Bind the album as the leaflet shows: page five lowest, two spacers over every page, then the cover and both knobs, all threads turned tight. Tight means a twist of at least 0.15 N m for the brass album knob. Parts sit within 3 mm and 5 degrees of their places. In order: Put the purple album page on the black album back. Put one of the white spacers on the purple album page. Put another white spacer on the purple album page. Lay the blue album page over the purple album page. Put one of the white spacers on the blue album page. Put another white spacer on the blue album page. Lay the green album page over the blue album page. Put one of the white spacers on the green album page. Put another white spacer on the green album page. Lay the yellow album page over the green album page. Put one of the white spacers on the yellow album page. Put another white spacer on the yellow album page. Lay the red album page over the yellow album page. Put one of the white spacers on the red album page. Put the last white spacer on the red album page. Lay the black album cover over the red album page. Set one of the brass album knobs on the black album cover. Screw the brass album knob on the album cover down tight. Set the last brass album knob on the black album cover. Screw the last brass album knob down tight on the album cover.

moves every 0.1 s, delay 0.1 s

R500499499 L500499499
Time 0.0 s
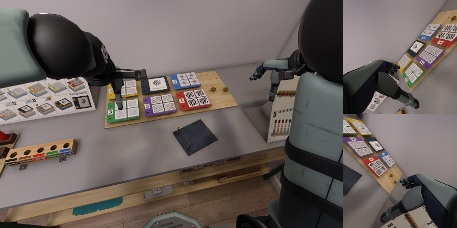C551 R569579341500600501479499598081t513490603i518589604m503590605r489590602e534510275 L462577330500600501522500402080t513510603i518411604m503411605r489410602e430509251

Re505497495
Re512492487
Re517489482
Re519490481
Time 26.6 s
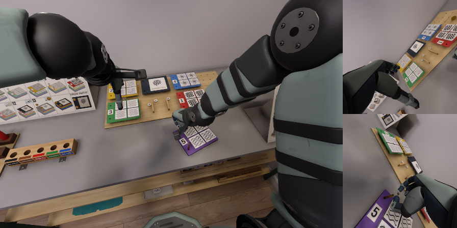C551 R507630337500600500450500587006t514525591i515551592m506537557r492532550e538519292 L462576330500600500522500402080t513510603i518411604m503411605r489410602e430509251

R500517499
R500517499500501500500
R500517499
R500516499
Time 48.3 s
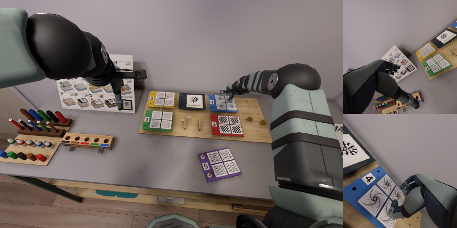C551 R574646398499600502509498600024t513514591i513565592m505537563r492534555e566557315 L462577329500600500522500402080t513510603i518411604m503411605r489410602e429509250

Rt500472510i502536502m498538534r498521536
Rt500463498i504535496m498565524r498553539
Rt497469489i504522494m499563507r499574516
Rt498482488i503511494m501539493
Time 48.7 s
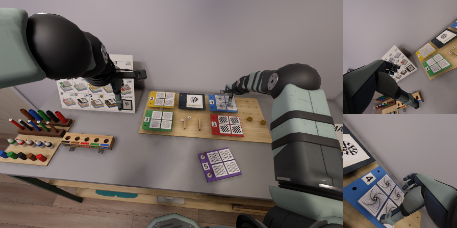C551 R574646398499600502509498600081t513476596i516605592m503596597r489583599e566557315 L462577329500600500522500402080t513510603i518411604m503411605r489410602e429509250

Rt500493493i502505497
Rt501498497r500509494
R499500499t501501501i500499501m500498502r500498502
R496509500t500504504i500495504m500495504
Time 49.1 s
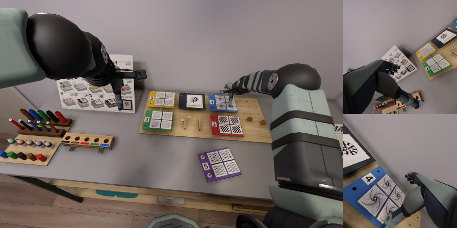C551 R574646398499600502509498600081t513469590i518610590m503610591r490609589e566557315 L462577329500600500522500402080t513510603i518411604m503411605r489410602e429509250

R493519502499500499500t500504504m500495504
R495519502t500503503i500497503
R497515500t500501501i500501500m501500500
R499510499t500498498i500501500m500500501
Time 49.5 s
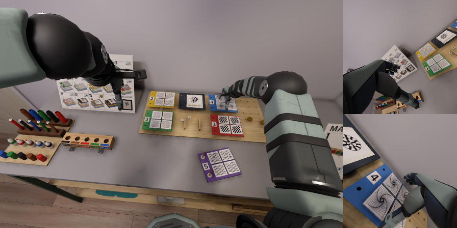C552 R572654399500600501509499600081t513474594i518606593m503605595r490606592e565564317 L462577329500600500522500402080t513510603i518411604m503411605r489410602e430509250

R499507498t500500499i500499500m500501500
R499503498t500502501i500497502m500498501
Rt500501501i500499501m500499500
hold
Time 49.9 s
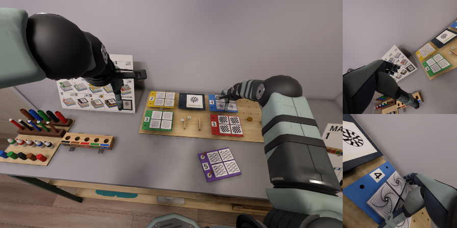C551 R572657399500600501509499600081t513473593i518605594m503605595r490606592e564566317 L462577329500600500522500402080t513510603i518411604m503411605r489410602e429509250

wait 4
R500498498t500501500
hold
hold
hold
Rt500499500i500497502m500499501r500498501
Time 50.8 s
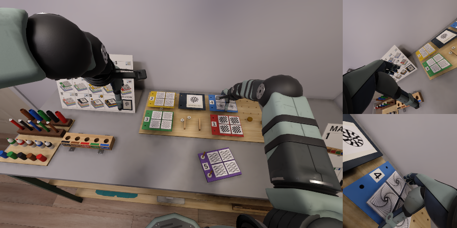C551 R572656399500600501509499600081t513474593i518605594m503605595r490606592e565566317 L462577329500600500522500402080t513510603i518411604m503411605r489410602e429509250

Rt500502502i500494504m500496503r500495504
Rt500506505i500494504m500496504
R499498499t500509506i500495504m500495504r500495503
Rt500502502i500496503m500495504r500494504
Rm500495503
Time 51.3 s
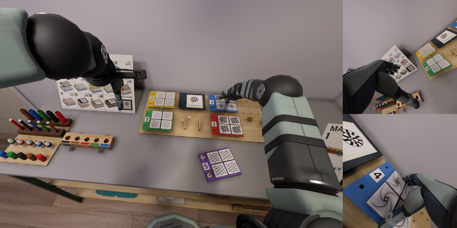C551 R572656399500600501509499600081t513480598i518599599m503601599r490600596e565566317 L462577329500600500522500402080t513510603i518411604m503411605r489410602e429509250

Rt500499499i500497501m500499500r500494504
Rt500503500i500496501m500498499
Rt500504501r500498501
Rt500508503i500493503m500495502r500497501
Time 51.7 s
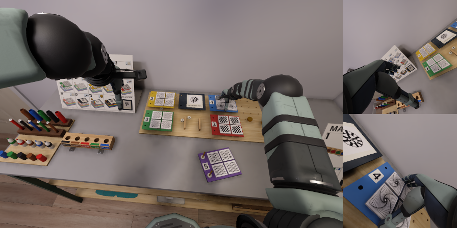C551 R572656399500600501509499600081t513480598i518596600m503598600r490596600e565566317 L462577329500600500522500402080t513510603i518411604m503411605r489410602e429509251

Rt499507503i500492504m500494503r500496501
Rt499507503i500491504
Rt498507503
Ri500492503r499505498
Rt499508503i500494502
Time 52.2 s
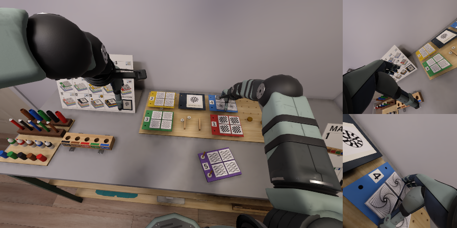C551 R572656399500600501509499600081t513480598i518595601m503598601r490596599e565566317 L462577329500600500522500402080t513510603i518411604m503411605r489410602e430509251

Rr498505498
Rr499505497
Rr500505497
Rt500508503r500505497
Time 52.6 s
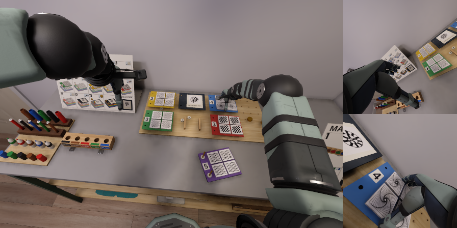C551 R572656399500600501509499600081t513480598i518596601m503598601r488603596e565566317 L462577329500600500522500402080t513510603i518411604m503411605r489410602e430509251

Rr500505497
Rr500505497
hold
hold
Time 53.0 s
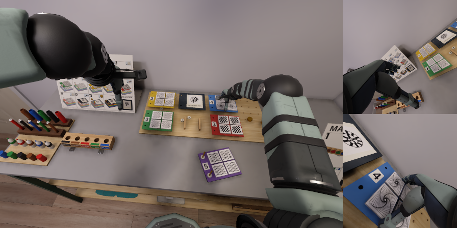C551 R572656399500600501509499600081t513480598i518595601m503598601r488609592e565566317 L462577329500600500522500402080t513510603i518411604m503411605r489410602e430509251

R500497498
R500493498
R499490499
R499487499
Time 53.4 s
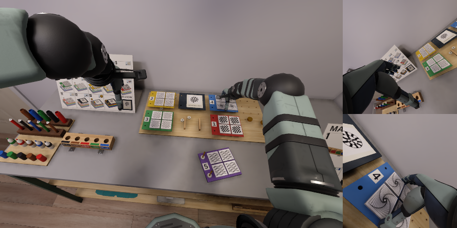C552 R572653399500600501509499600081t513480598i518595601m503597601r488610592e565564317 L462577329500600500522500402080t513510603i518411604m503411605r489410602e429509250

R499485499
R499485499
R499490499
hold
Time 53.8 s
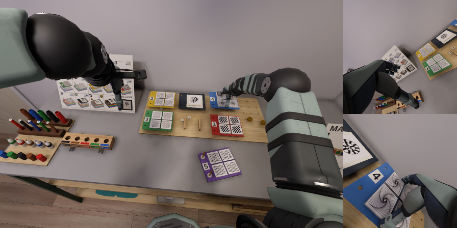C551 R572649399500600501509499600081t513480598i518595601m503597601r488610592e565560316 L462576329500600500522500402080t513510603i518411604m503411605r489410602e429509250

R500498499
hold
B500501500
R499498498 B496508500
B490521500
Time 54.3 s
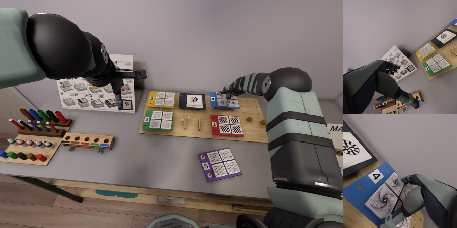C552 R572649399500600501509499600081t513480598i518595601m503597601r488610592e564559315 L462577329500600500522500402080t513510603i518411604m503411605r489410602e428509249

B483534500
B479544500
B477549500
B477548500
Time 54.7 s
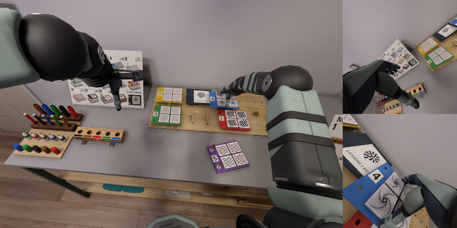C551 R572648399501600501509499600081t513480598i518595601m503597601r488610592e564559316 L461576329500600501522501403080t513510603i518411604m503411605r489410602e429509250

B480541500
B486530500
B493515500
hold
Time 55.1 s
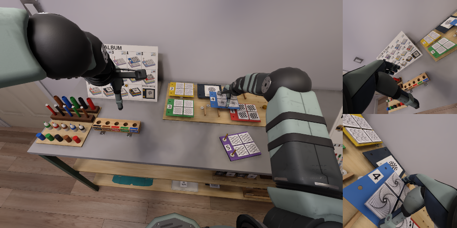C551 R573648400501600501509499600081t513480598i518595601m503597601r488610592e567560318 L462577330501600501522501402080t513510603i518411604m503411605r489410602e432509252

hold
hold
hold
hold
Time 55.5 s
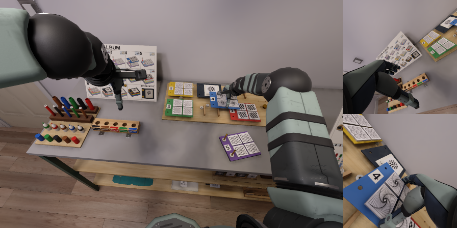C552 R572649399500600500509500600081t513480598i518595601m503597601r488610592e564560315 L462577329500600500522500402080t513510603i518411604m503411605r489410602e429509250

hold
hold
hold
hold
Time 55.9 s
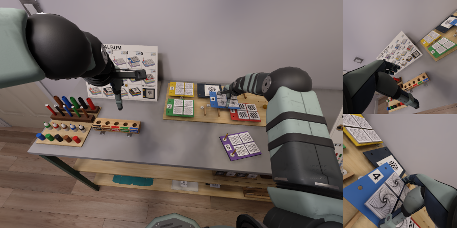C552 R572649399500600501509499600081t513480598i518595601m503597601r488610592e565560316 L462577329500600500522500402080t513510603i518411604m503411605r489410602e429509250

hold
R502496486500499500500
R505493472500497500500
R507492463500495500500
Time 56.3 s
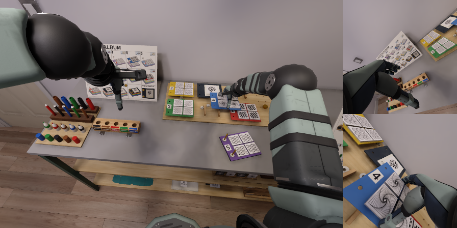C552 R574648393500600501507499600081t513480598i518595601m503597601r488610592e567554314 L462577329500600500522500402080t513510603i518411604m503411605r489410602e430509250

R509492457500494500500
R510491453500493500500
R510491451500493500500
R511492450499492500500
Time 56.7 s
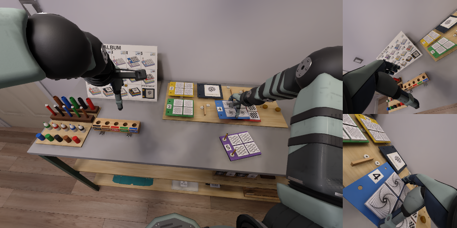C551 R579644371501600501495499600081t513480598i518595601m503597601r488610592e574541306 L462577329500600500522500402080t513510603i518411604m503411605r489410602e429509251

R510493450499492501500
R510496451500492501500
R511498451500493500500
R510500455499494500500
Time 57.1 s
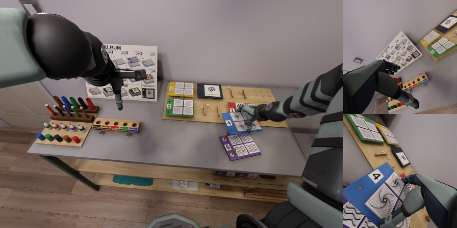C551 R584643352500600501485499599081t513480598i518595601m503597601r488610592e583534297 L462577329500600500522500402080t513510603i518411604m503411605r489410602e429509251

R508501460499494500500
R506501468500496500500
R505500476500497500500
R502500486
